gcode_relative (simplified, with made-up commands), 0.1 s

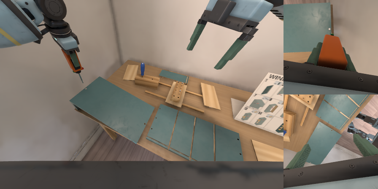R 462 -189 423, -6 17 -98, -94 -35 0, 108. L 592 323 325, 11 21 -97, 66 71 23, 42. Base. Head 0 50. Camera 183 0 565, 64 0 -77, 0 -100 0

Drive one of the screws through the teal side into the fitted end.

T2 G91 G1 X-0.3 Y-0.4 Z11.5 A0.0 B0.0 C0.0 S32.6
